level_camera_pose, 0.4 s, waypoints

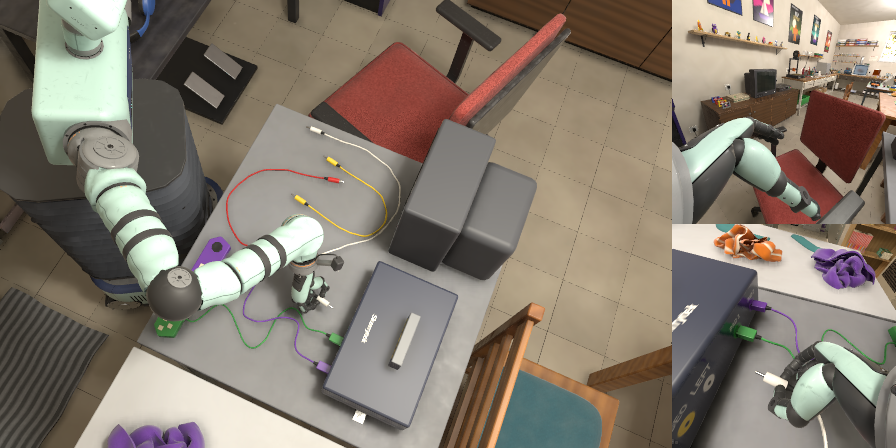R 31 1264 353, 54 84 -2, -60 36 -71, 2, tips 14 28 90, 15 48 91, 5 38 53. L -65 1069 1092, 45 65 -61, -82 3 -57, 81, tips 13 10 103, 18 -89 104, 3 -89 105. Base. Camera 1305, 5 92 39, 100 -5 0
R508816338554584498440536429002t500500500i500500500m500500500 L484767523545565439418503443081t500500500i500500500m500500500 B500500500

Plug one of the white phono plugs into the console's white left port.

R517818338553585499458525413000t502506497i501495497
